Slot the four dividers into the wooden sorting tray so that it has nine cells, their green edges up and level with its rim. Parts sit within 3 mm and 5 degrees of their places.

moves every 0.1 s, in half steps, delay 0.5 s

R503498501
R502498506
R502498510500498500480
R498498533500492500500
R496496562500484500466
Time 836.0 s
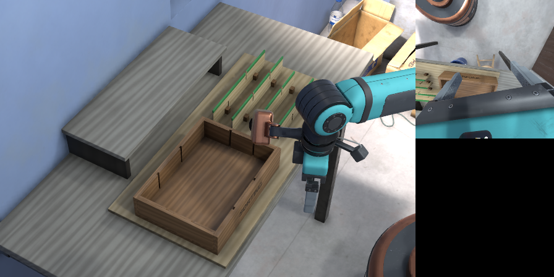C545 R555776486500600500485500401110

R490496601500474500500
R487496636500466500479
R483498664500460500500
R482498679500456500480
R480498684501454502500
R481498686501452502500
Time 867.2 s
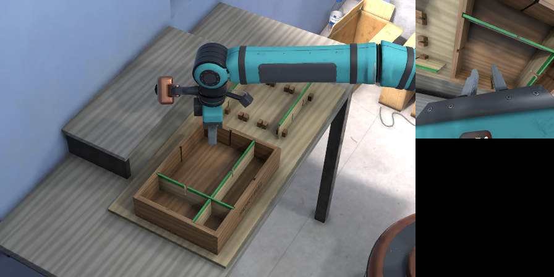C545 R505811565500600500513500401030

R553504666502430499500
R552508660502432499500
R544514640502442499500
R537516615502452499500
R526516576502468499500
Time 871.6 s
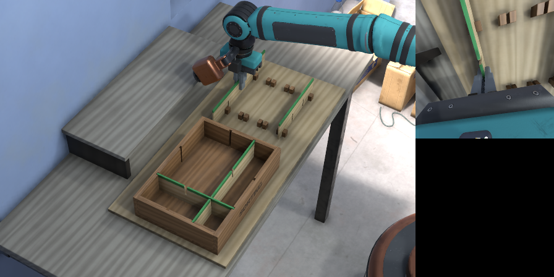C545 R523829627500600500586500450003

R471420404
R459452370
R453476347
R449490333
R447496327
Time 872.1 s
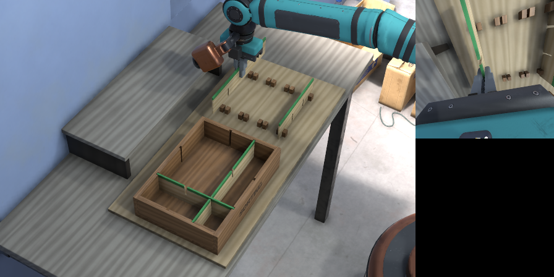C545 R522814626500600500586500450003

R446498326
R446498326
R446498326
R447498327
R448498329
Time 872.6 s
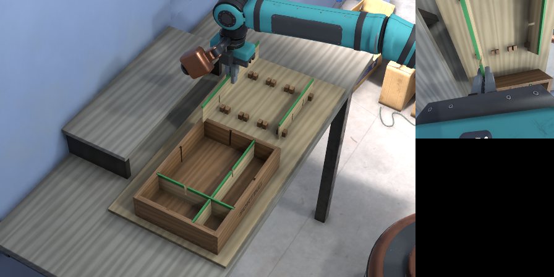C545 R514804599500600501586500450003

R450502335
R455506354
R464512381
R477518419
R487522451
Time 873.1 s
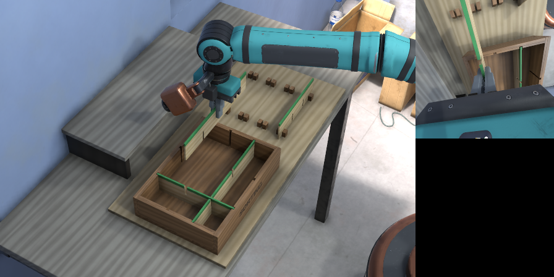C545 R504804565500600501586500450003

R495522476
R498518490
R499512498
R500506500
R503502501
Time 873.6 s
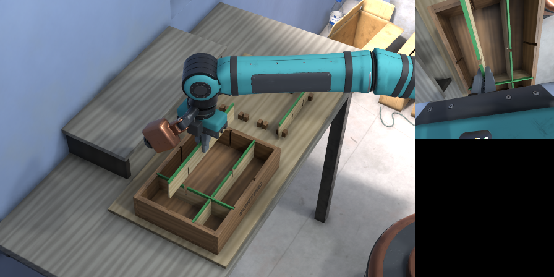C545 R497806540500600501586500450003

hold
R503498501
hold
hold
hold
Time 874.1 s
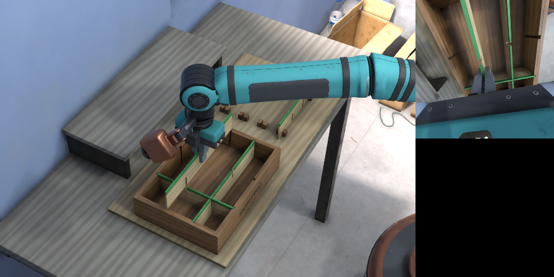C545 R496809538500600500586500450003

hold
R503498503
hold
hold
hold
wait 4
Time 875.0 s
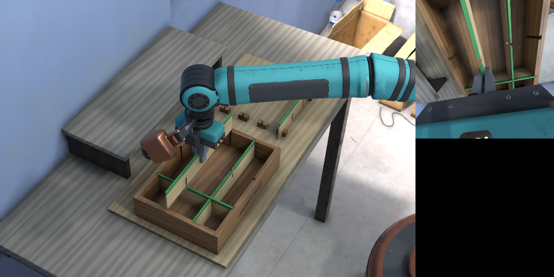C545 R496810538500600500586500450003

hold
R503498501
R503502501
R503506501
R503510501
R503512501
R503510501
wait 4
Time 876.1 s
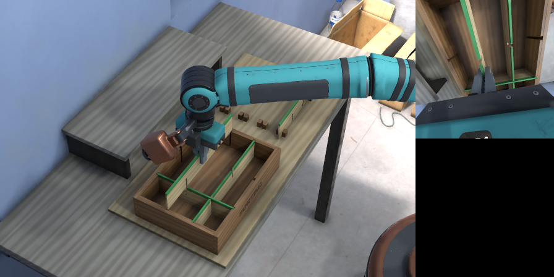C545 R496811538500600500586500450003

R500502500
R500510500
R503528501
R503546501
R503560501
R503564501
R503552501
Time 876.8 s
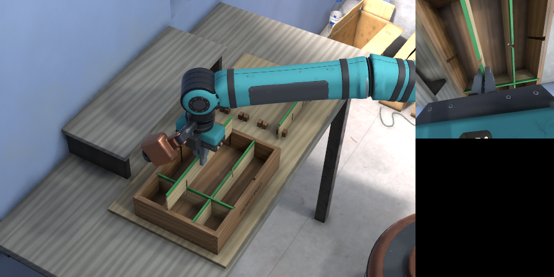C545 R496813538500600500586500450003

R503534501500500500527
R502516499
hold
hold
hold
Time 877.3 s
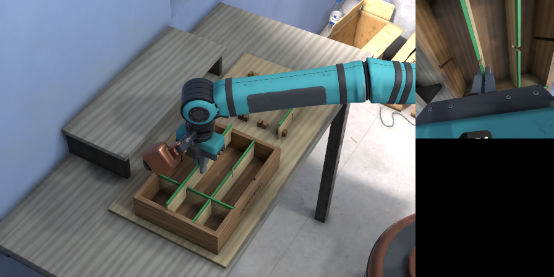C545 R496823539500600500586500450003

hold
R503490501
R503478501
R503450503
R507426508
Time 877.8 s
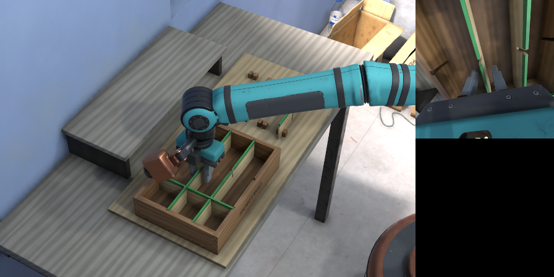C545 R496826538500600500586500450030

R521416522
R541422538
R568444564
R589466585
R609484603
R620494614
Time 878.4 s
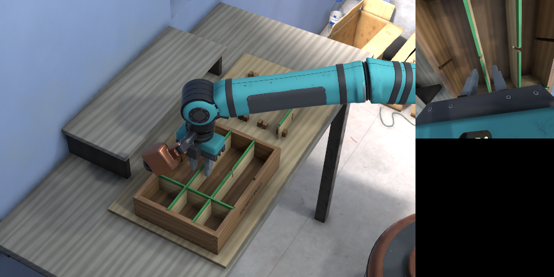C545 R497817539500600500586500450030

R624498619
R625498621
R625498621
R627498620
R627498620
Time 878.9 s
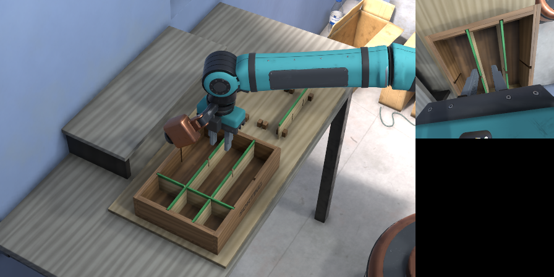C545 R511811553500600500586500450030

R627500620
R623504617
R619510612
R603514597
R582516577
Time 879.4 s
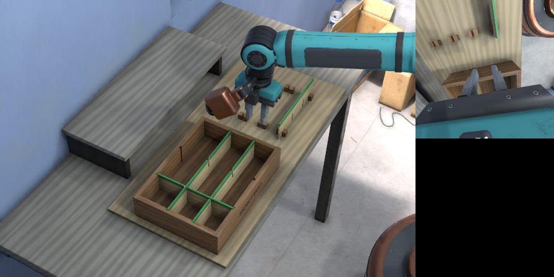C545 R534811577500600499586500450030

R555516553502500499500
R534514532
hold
hold
R503500501
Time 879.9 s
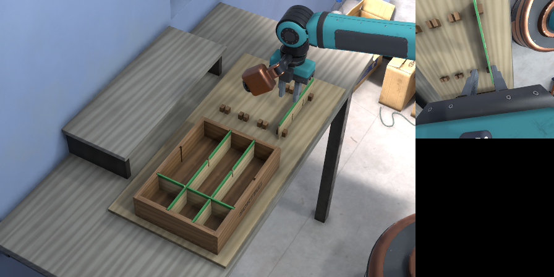C545 R558813601500600499586500450030

hold
hold
hold
R501498497
R502498495
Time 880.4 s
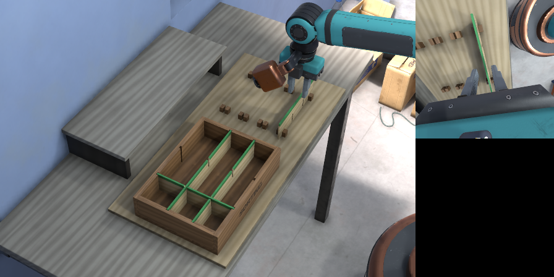C545 R562815605500600500586500450030

hold
hold
R501498497
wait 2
R502502499
R502510499
R502530499
R502548499
R501564497
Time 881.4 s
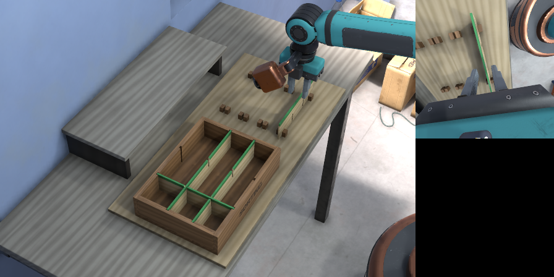C545 R562815604500600500586500450030

R503566497
R501552497
R504534499
R502516499
hold
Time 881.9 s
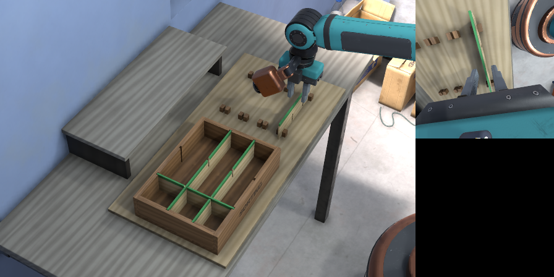C545 R562821605500600500586500450030

hold
R502498499500500500470
hold
hold
hold
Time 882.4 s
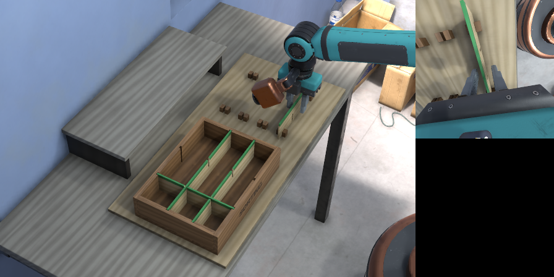C545 R562829604500600500586500450030

R501498497
hold
hold
R501490497
R502476499
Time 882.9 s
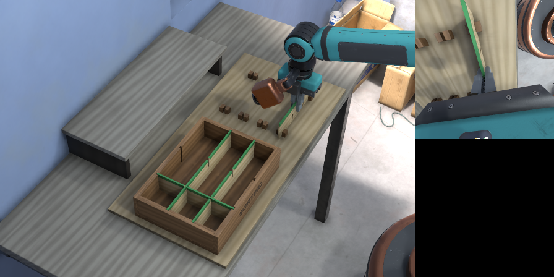C545 R562829605500600500586500450003

R502444499
R499412496501502502500
R490386487500508500500
R478376472500520500500
R453396446500538500500
R427426419500558500500
R403458394500576500500
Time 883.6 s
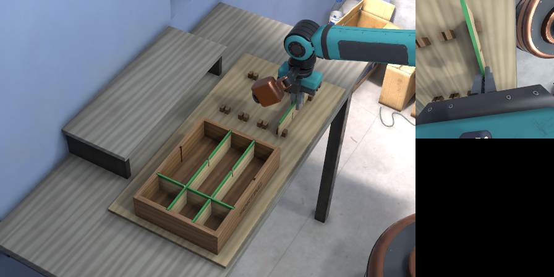C545 R562825605500600500586500450003

R387480377500590500500
R379492367499596503500
R375498362499600503500
R375498362499600503500
R375500362499600503500
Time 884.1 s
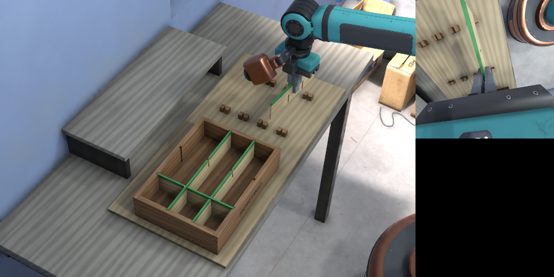C545 R554805596500600500574500432003

R376500364500600500500
R379502367500596500500
R390506380500586500500
R408512398499572503500
R438518430499552503500
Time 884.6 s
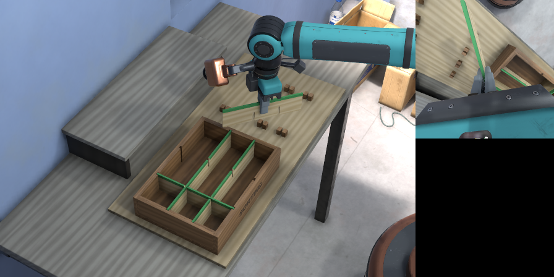C545 R533804573500600500524500403003

R462522457499532503500
R483522479498516501500
R493520492
R499514498
R500508500
